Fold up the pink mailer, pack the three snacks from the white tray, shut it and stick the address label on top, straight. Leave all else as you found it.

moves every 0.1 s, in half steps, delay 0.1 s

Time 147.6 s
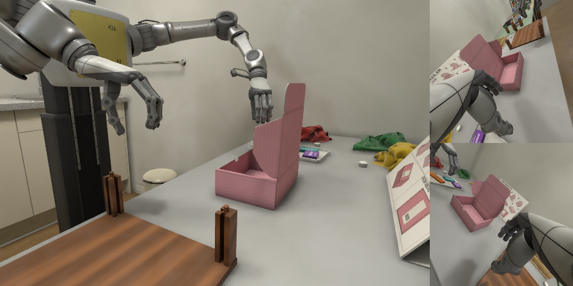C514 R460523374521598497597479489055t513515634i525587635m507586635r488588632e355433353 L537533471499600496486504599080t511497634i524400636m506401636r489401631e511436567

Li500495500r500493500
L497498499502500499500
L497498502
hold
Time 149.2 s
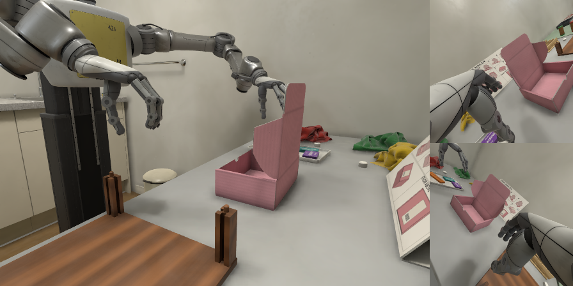C514 R460523374521598497597479489055t513515634i525587635m507586635r488588632e355433353 L554527469514594468441533573100t509507633i524391636m506390635r489390631e507462585

L533532618515454511500e466556557
L514538624521460517500e464548557
L499536619524468517500e465538551
L487534608525476519500e469530540
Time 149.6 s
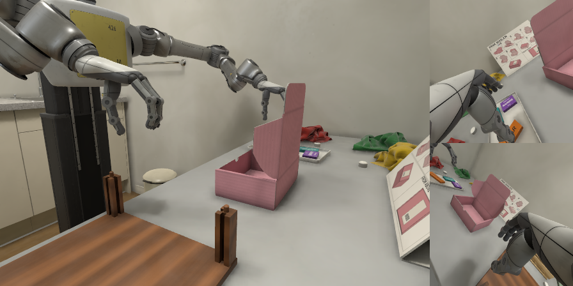C514 R460523374520598497597479489055t513515634i525587635m507586635r488588632e355433353 L560534494512598483418519554100t509507633i524391636m506390635r489390631e499472598

L481526593521482517500e472526534
L478520571517488515500e480518524
L482512549514494510500e487512513
L490504524508498504500
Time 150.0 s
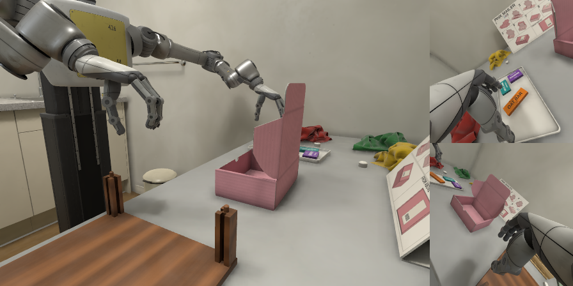C514 R460523374520598497597479489055t513515634i525587635m507586635r488588632e355433353 L556540512501600498411502545100t509507633i524391636m506390635r489390631e494475604

hold
hold
hold
hold
hold
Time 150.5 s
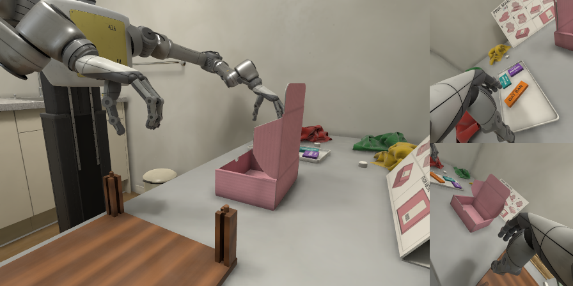C514 R460523374520598497597479489055t513515634i525587635m507586635r488588632e355433353 L555540513500600500411500545100t509507633i524391636m506390635r489390631e493475605

L497498499
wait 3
L483468485499508498500
L464440469495518496500
L446442452492528491500
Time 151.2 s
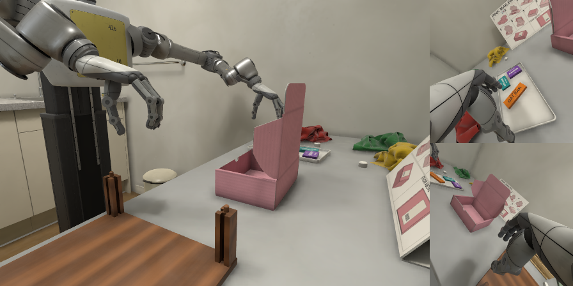C514 R461523374520598497597479489055t513515634i525587635m507586635r488588632e355432353 L552534510502600498414502550100t509507633i524391636m506390635r489390631e494473605

L432460440490536490500
L428472433489540488500
L426474432488540489500
L426476432488540489500
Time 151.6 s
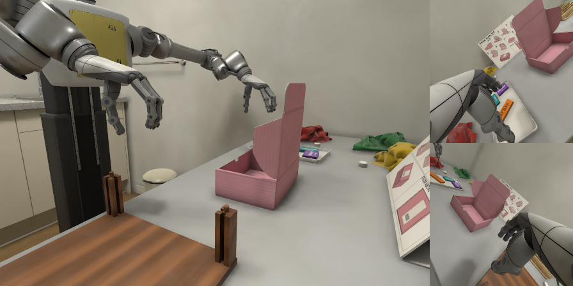C514 R460523374520598497597479489055t513515634i525587635m507586635r488588632e355433353 L538527496509599490431514571100t509507633i524391636m506390635r489390631e493474606

L431476435489538491500
L456484460493524493500
L483494485496510498500
hold
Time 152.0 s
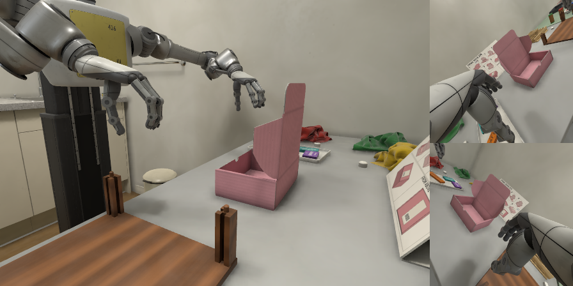C514 R460523374520598497597479489055t513515634i525587635m507586635r488588632e355433353 L529524487512598483446521581100t509507633i524391636m506390635r489390631e494476604

hold
hold
hold
B503500500
B511499500
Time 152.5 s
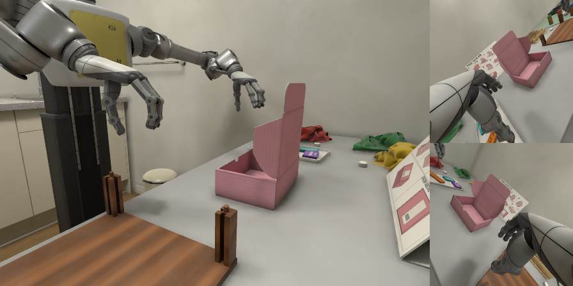C514 R460523374520598497597479489055t513515634i525587635m507586635r488588632e355433353 L529524487511598483446521581100t509507633i524391636m506390635r489390631e494476604

B522499500
B533498501
B543498501
B549498501
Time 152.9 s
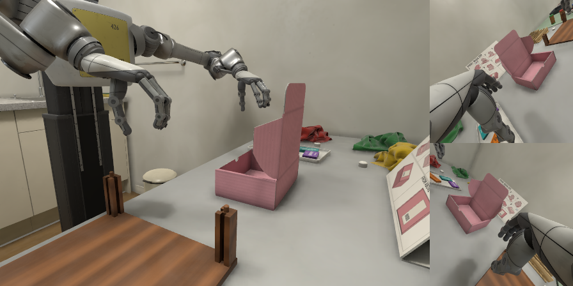C514 R469523369521598497597479489055t513515634i525587635m507586635r488588632e367433345 L538524482511598482446521581100t509507633i524391636m506390635r489390631e505476597

B552498501
B551497501
B549497501
B542498500
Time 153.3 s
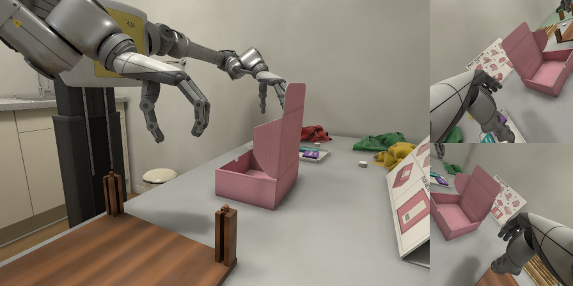C514 R488524357520598498597479490055t513515634i525587635m507586635r488588632e384432333 L556525470511598483445521581100t509507633i524391636m506390635r489390631e522476585

B533499500
B523499500
B511499501
hold
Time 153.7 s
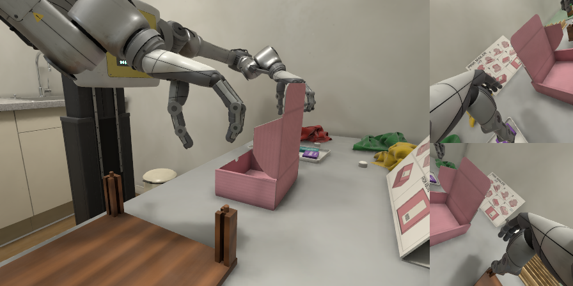C514 R499524349520598498597480490055t513515634i525587635m507586635r488588632e393432328 L567525463511598483445520581100t509507633i524391636m506390635r489390631e530475580

hold
hold
hold
hold
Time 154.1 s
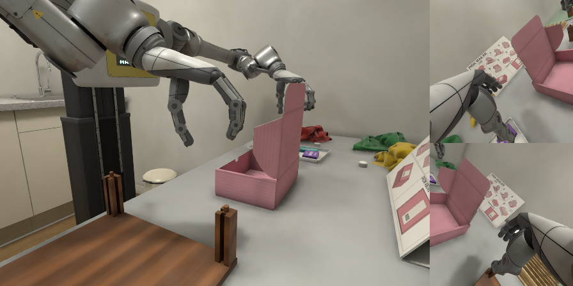C514 R498523350521598497597479490055t513515634i525587635m507586635r488588632e393433328 L566524463511598483445521581100t509507633i524391636m506390635r489390631e530476580

hold
hold
hold
hold
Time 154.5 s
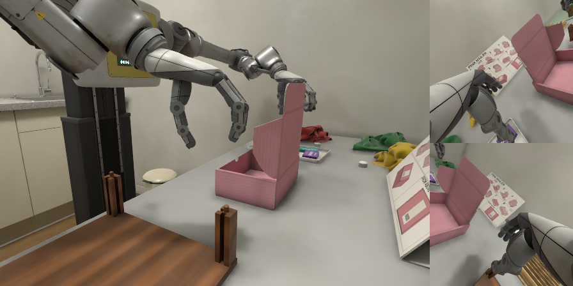C514 R498523350520598498597479490055t513515634i525587635m507586635r488588632e393432328 L566524463511598483445521581100t509507633i524391636m506390635r489390631e530476580

hold
L530522530503482505500
L559546559510466510500
L573558576512458514500
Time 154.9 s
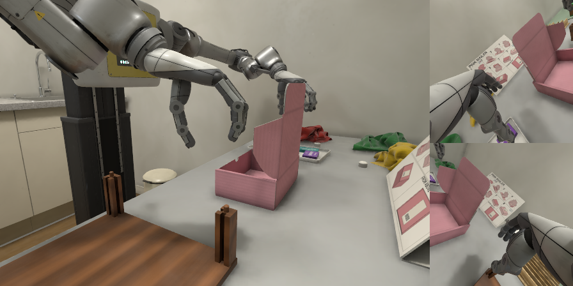C514 R498523349520598498597479490055t513515634i525587635m507586635r488588632e393433328 L571528467510598485438518577100t509507633i524391636m506390635r489390631e529477581

L575558575512458511500
L575560575512458511500
L570564571512458511500
L555578557510466508500e502534484
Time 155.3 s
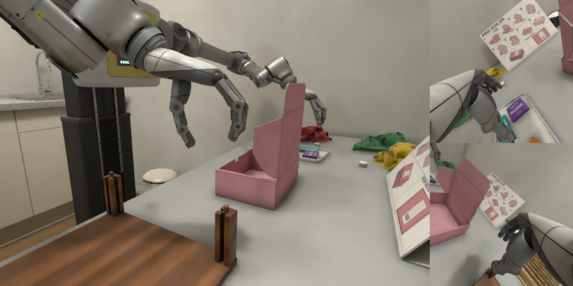C514 R498523350520598498597479490055t513515634i525587635m507586635r488588632e393433328 L586540483503600496417505556100t509507633i524391636m506390635r489390631e529480580

L536588536506478505500e501544480
L516562520504490502500
L503524508
hold
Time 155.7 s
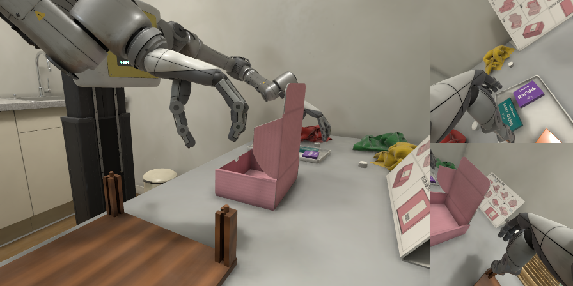C514 R498523350520598498597479490055t513515634i525587635m507586635r488588632e393433328 L593554489499600500410499544100t509507633i524391636m506390635r489390631e529485578

L497498499
L497502499
L497526499
L498552501500504500500
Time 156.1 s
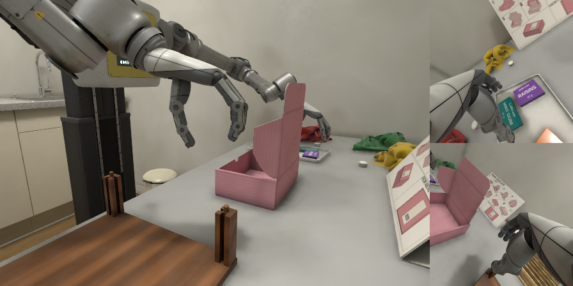C514 R498523350520598498597479490055t513515634i525587635m507586635r488588632e393433328 L593555490500600500410500544100t509507633i524391636m506390635r489390631e528487578

L498556501
L498544501
L498524501
hold
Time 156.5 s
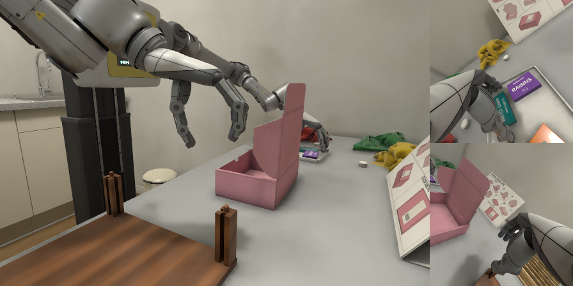C514 R498523350520598498597479490055t513515634i525587635m507586635r488588632e393433328 L593566490499600500411499546100t509507633i524391636m506390635r489390631e527493576

hold
hold
Lt501496501i500503500m500505501r500503500
Lt501492501i500507500m500508501r500507500
Lt502490500i500509500m500511500r500509500
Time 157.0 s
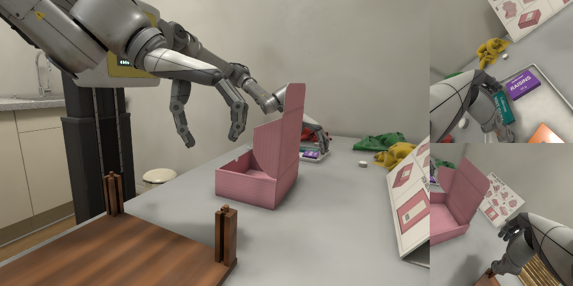C514 R498523350520598498597479490055t513515634i525587635m507586635r488588632e393433328 L593567489500600500411500546095t510505634i524393636m506393635r489392631e527493576

Lt502491500i500510500m500511500r500510500
Li500505500m501500500r500506500
Lt500497500m500501500r500506500
Lt500491500i500504500m500503500
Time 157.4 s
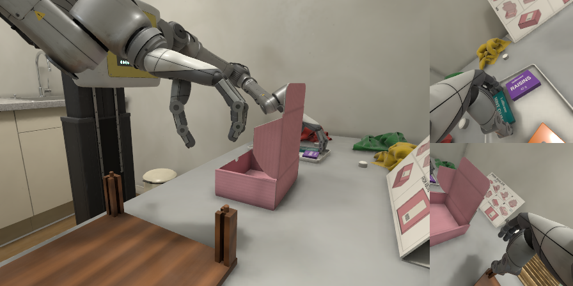C514 R498523350520598498597479490055t513515634i525587635m507586635r488588632e393433328 L593567490500600500411500546078t511496634i524402636m506401635r489402631e527493576

Lt500486500i500506500m500506499r500501500
Lt500486500r500502500
Lt500485500i500508500m500506500
Lt500485500
Lt500485500i500508500
Lt500485500
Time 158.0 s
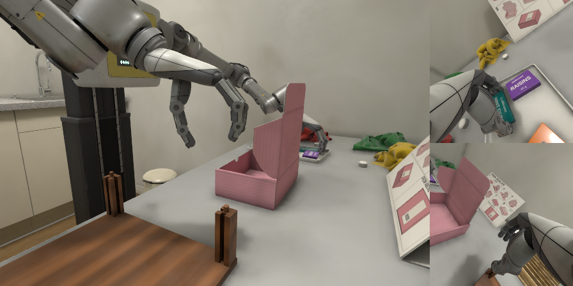C514 R498523350520598498597479490055t513515634i525587635m507586635r488588632e393433328 L593567490500600500411500546075t511495634i525404635m506404635r489403631e527493576

L497480499t500485500
L494446499t500485500
L478424489t500484500
L447428471t500484500
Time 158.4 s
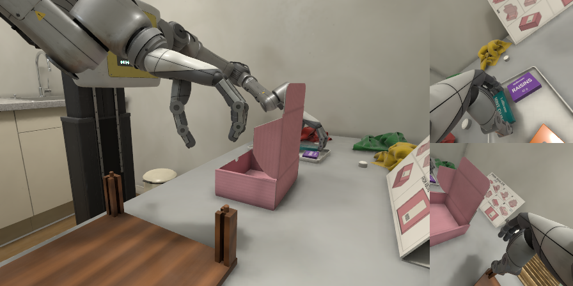C514 R498523350520598498597479490055t513515634i525587635m507586635r488588632e393433328 L592560489500600500411500545075t511495634i525404635m506404635r489403631e528489578

L418446454500502500500t500484500e507490496
L404460444500504500500t500485500e508502487
L397468441t500485500
L395472441501504502500t500485500
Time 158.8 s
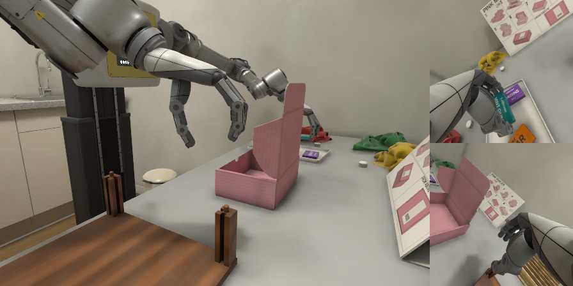C514 R498523350520598498597479490055t513515634i525587635m507586635r488588632e393433328 L575549479501600500412501547075t511495634i525404635m506404635r489403631e528489577

L395472438t500485500
L395472438500504500500t500485500
L399476433500504500500t500485500e519542432
L403482425t500485500e522546415
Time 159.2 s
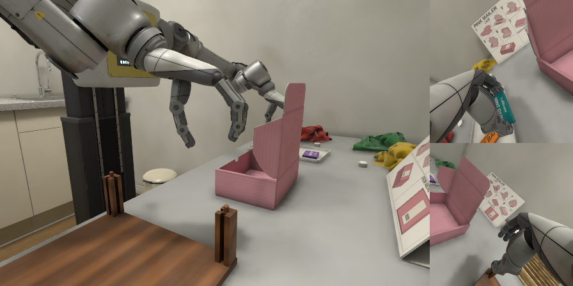C514 R498523350520598498597479490055t513515634i525587635m507586635r488588632e393432328 L554543467501600500413501549075t511495634i525404635m506404635r489403631e531497567

L413490414501502502500t500485500e522552393
L423500405501504502500t500485500e516556381
L436506398t500485499e511550374
L444508393t500485499e506542370
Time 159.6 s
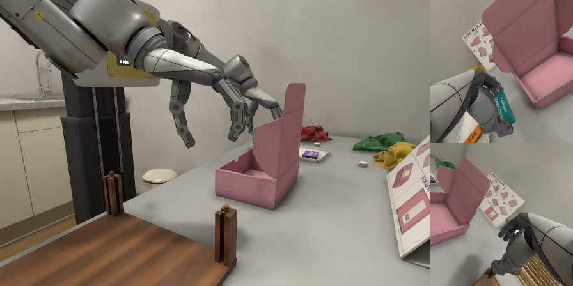C514 R498524350520598498597479490055t513515634i525587635m507586635r488588632e393433328 L537542448501600500414500550075t511495634i525404635m506404635r489403631e534508543

L454506389t500485500e500532367
L461504386t500485500e493522372
L466504385t500485500e489512377
L469504386t500485500r501502500e484506380
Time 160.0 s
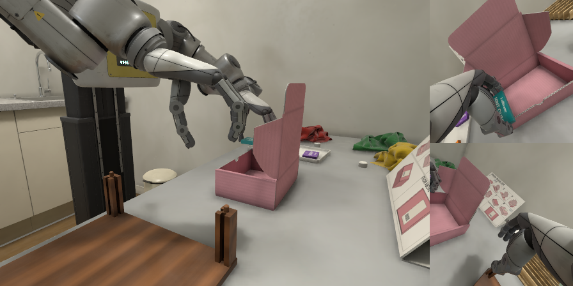C514 R498523349520598498597479490055t513515634i525587635m507586635r488588632e393432328 L528544424500600501414500550075t511495634i525404635m506404635r489403631e533513516

L469504386t500485500e479500384
L469502386t500485500e474494387
L477502412t500485500r500502500
L488500457t500485500
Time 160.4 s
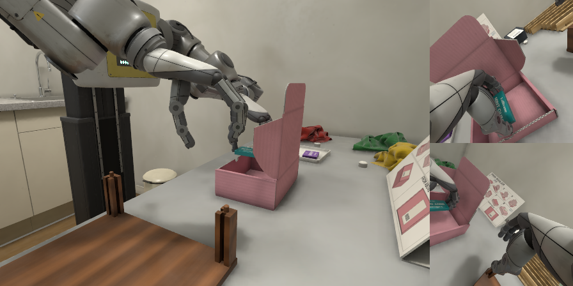C514 R498524349521598498597479490055t513515634i525587635m507586635r488588632e393432328 L521545400500600501414499550075t511495634i525404635m507404635r489403631e528512493

Lt501485500
Lt501485500
Lt501485500
Lt501485500
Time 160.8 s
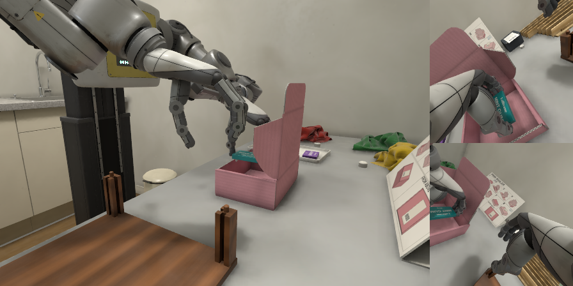C514 R498523350520598498597479490055t513515634i525587635m507586635r488588632e393432328 L521545397500600500414500550075t511495634i525404635m507404635r489403631e528512492

Lt501485500
L501500502t501485500
Lt501485500
Lt501485500
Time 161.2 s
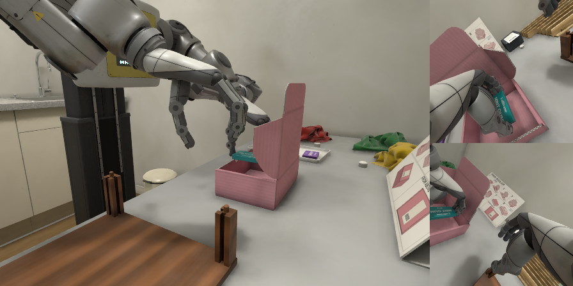C514 R498524349521598498597479490055t513515634i525587635m507586635r488588632e393432328 L521546397500600500414500550075t511495634i525404635m507404635r489403631e528512492

Lt501485500
Lt501485500
L499504503t501484500
L504532502t501484500
L507564500t501485500
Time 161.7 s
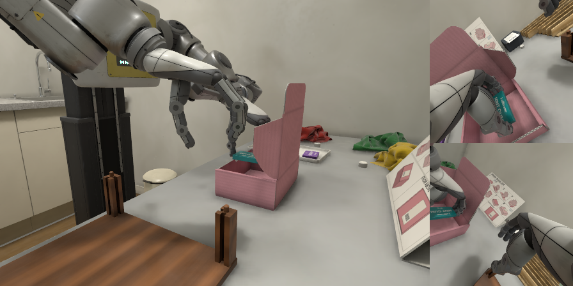C514 R498523349521598498597479490055t513515634i525587635m507586635r488588632e393432328 L521547397500600500414500550075t511495634i525404635m507404635r489403631e527513493

L506580501t501485500e485526513
L502578503t501485500e483524511
L501562504t501485500e487520509
L499544503t501485500e489514505
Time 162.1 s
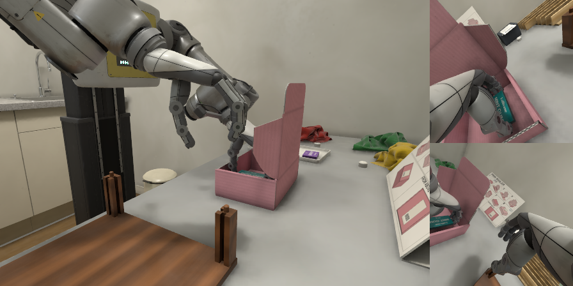C514 R498523349521598498597479490055t513515634i525587635m507586635r488588632e393432328 L522563396500600501414500550075t511495634i525404635m507404635r489403631e524519495

L499522503t501485500
hold
hold
hold
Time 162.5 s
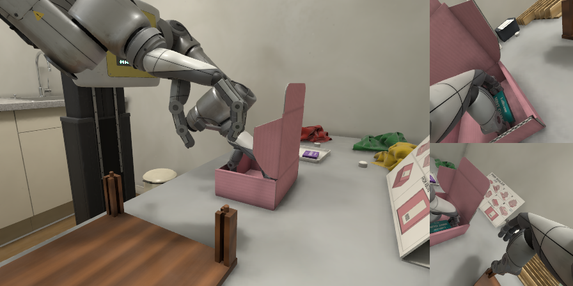C514 R498523349521598498597479490055t513515634i525587635m507586635r488588632e393432328 L522567396501600500414500551075t511495634i525404635m507404635r489403631e523519496

L499498503
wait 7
Lt501489500i499505500m500504500
Lt500497500i500502500m500501500r500501500
Lt500501500i500499500m500499500r500499500
hold
Li500499500m500499500r500498500
Lt500500501i500499500m500498500
Lt500503500i500496500m500496500r500496500
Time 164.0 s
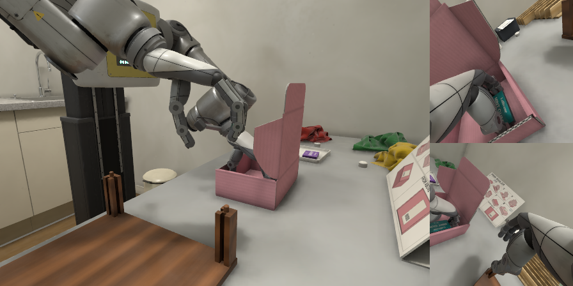C514 R498523349521598498597479490055t513515634i525587635m507586635r488588632e393432328 L522567396500600500414500550079t511497634i525402635m507402635r489402631e523519496

Lt499506500i500494500m500493500r500494500
Lt499504499m500493500
Lm500494500
hold
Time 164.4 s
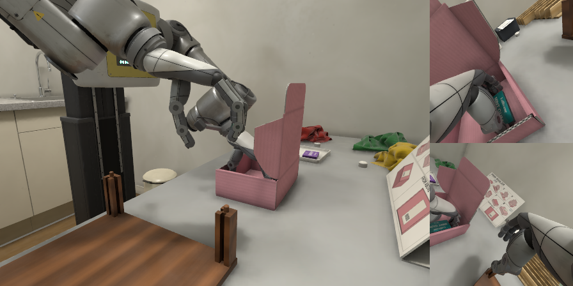C514 R498523349521598498597479490055t513515634i525587635m507586635r488588632e393432328 L522567396500600500414500550090t510501634i525396635m507395635r489396631e523519496

hold
L498464501t501497500i500503500m500502500r499502500
L497426502t501493500i500506500m500506500r499506500
L495400513t502490500i500509500m500510500r500509500e526466492
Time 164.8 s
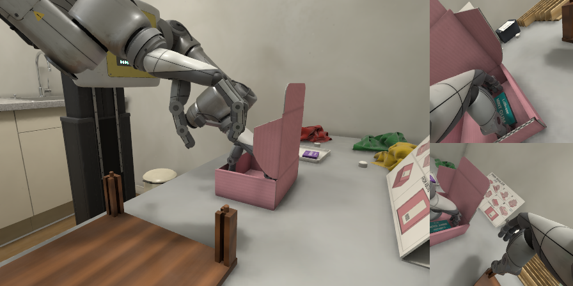C514 R498524349521598498597479490055t513515634i525587635m507586635r488588632e393432328 L522562396500600500414500550087t510500633i525398635m507395635r489397631e524519495

L497396531t502490500i500510500m500511500r500510500e529466504
L510424568i500505500m500511500r500505500e532478544
L525464604t501495500i500505500m500505500r500505500e531494588
L531488624i500504500m500505500r500505500e525500616
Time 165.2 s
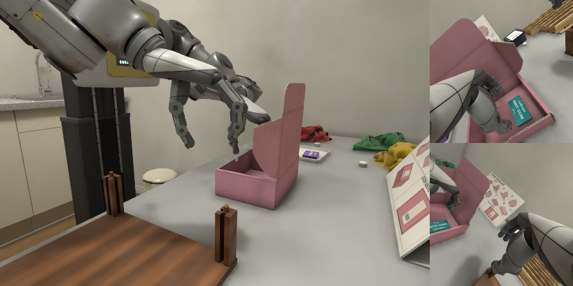C514 R498524349521598498597479490055t513515634i525587635m507586635r488588632e393432328 L524545409501600500414501551063t512488633i525409635m507409635r489408631e531513504

L534494629t500496500i500502500m500501500r500504500e519496625
L536496628t500490500i500505500m500503500e515488630
L536496625t500500501i500501500m500500501e510478633
L544492622m500502500e504468635
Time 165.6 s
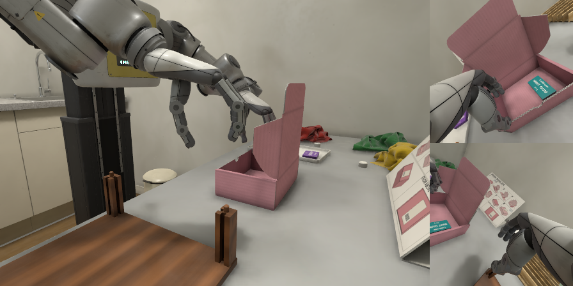C514 R498523349521598498597479490055t513515634i525587635m507586635r488588632e393433328 L531543435501600499414501551053t513482634i525414635m507411635r489412631e534511532

L552490619m500501500e498456636
L567490609e494446627
L582494599e490436618
L597500579e491438593
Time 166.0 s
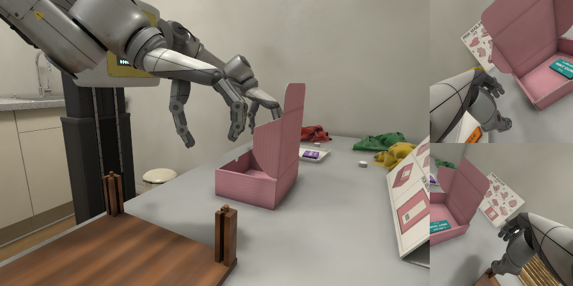C514 R498523350521598498597479490055t513515634i525587635m507586635r488588632e393433328 L543542455500600500414500551057t513486634i525413635m507412635r489412631e534504553

L608504562500500500500e493444568
L617508548e499454544
L620510542
L621510536
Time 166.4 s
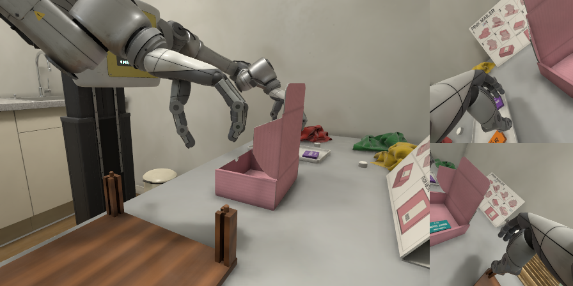C514 R498524350520598498597479490055t513515634i525587635m507586635r488588632e393433328 L569544469500600500414499551058t513486634i525412635m507412635r489412631e532490570

L617516534499502498500
L597544529
L568568522
L531554510
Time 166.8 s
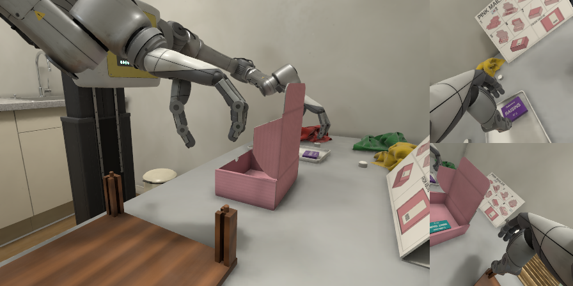C514 R498523350520598498597479490055t513515634i525587635m507586635r488588632e393433328 L590552475499600500415499552058t513486634i525412635m507412635r489412631e533490570

hold
L497502499
hold
L496500498502498503500t500502500i500498500m500498500r500498500
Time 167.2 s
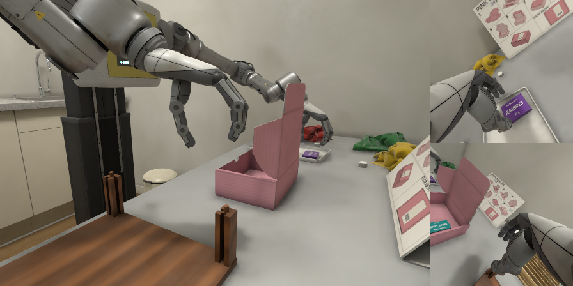C514 R498523350521598498597479490055t513515634i525587635m507586635r488588632e393433328 L591555475500600500415500552058t513486634i525412635m507412635r489412631e532491569

L484504487513496520500t499505500i500495500m500495500r500495500
L470506477523496538500t499505500i500494500m500494500r500494500
L473502482519498531500i500496500m500496500
L487496492e516486474
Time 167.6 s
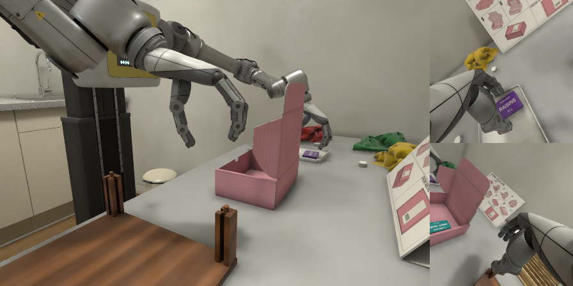C514 R498524349520598498597479490055t513515634i525587635m507586635r488588632e393433328 L586556472482598511415479549068t512491634i525407635m507406635r489406631e538489561

L496496501
hold
hold
hold
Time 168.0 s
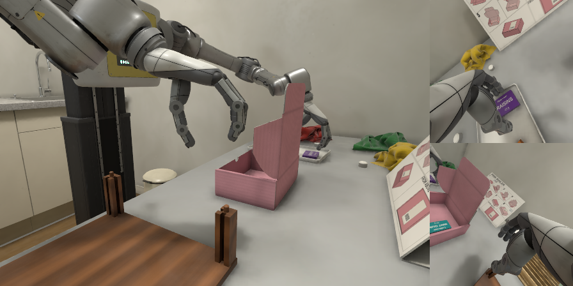C514 R498523350521598497597479490055t513515634i525587635m507586635r488588632e393432328 L586556473481597511415478548069t512491634i525406635m507406635r489406631e538488560

L499498498
hold
hold
hold
L498510501
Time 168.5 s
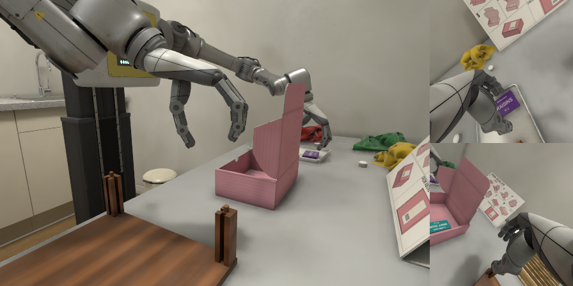C514 R498523350520598498597479490055t513515634i525587635m507586635r488588632e393432328 L586556472481597511415478549069t512491634i525406635m507406635r489406631e538488560

L498520501
L498526501
L499524503
L498516504
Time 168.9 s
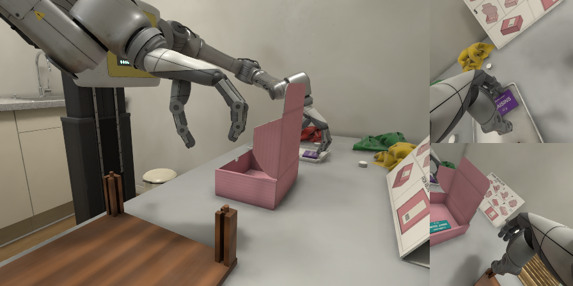C514 R498523350520598498597479490055t513515634i525587635m507586635r488588632e393432328 L586560472481597511415478549069t512491634i525406635m507406635r489406631e538490560

hold
L497502502
hold
hold
L493502504
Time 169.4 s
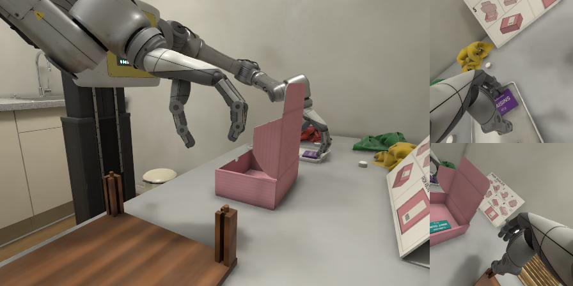C514 R498523350521598498597479490055t513515634i525587635m507586635r488588632e393432328 L586561472481598511415478549069t512491634i525406635m507406635r489406631e537491560

L488502508
L485502510
L485502510
Li500501500
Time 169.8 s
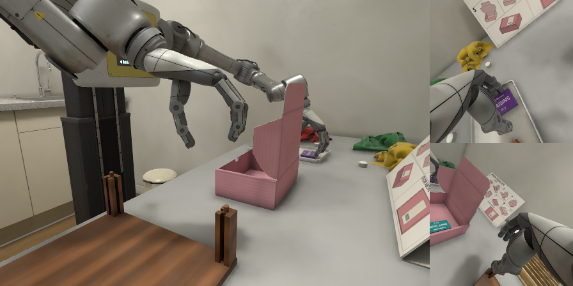C514 R498523350520598498597479490055t513515634i525587635m507586635r488588632e393433328 L584561474482598511415479549069t512491634i525406635m507406635r489406631e536491562

L492498503
L494474502m500501501
L497450502
L499456503
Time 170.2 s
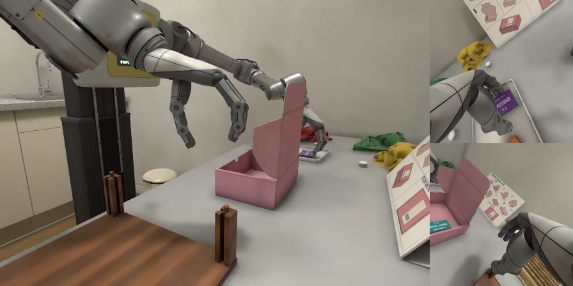C514 R498523350520598498597479490055t513515634i525587635m507586635r488588632e393432328 L583557474481598511415478548069t512491634i525407635m507406636r489406631e537488563

L498480501m500500499
hold
hold
L506514501493502490500
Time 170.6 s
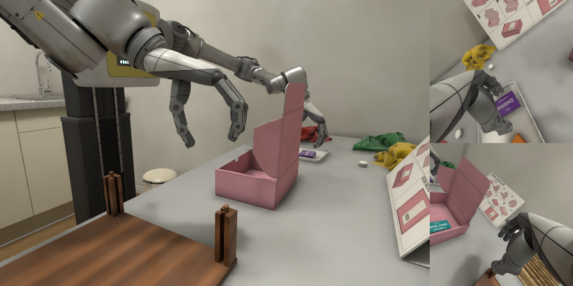C514 R498523350520598498597479490055t513515634i525587635m507586635r488588632e393432328 L583554474481597511415478548069t512491634i525407635m507406635r489405631e537487563

L508526502487502477500
L508536502484504472500
L507538503484504477500
L504540502490502485500
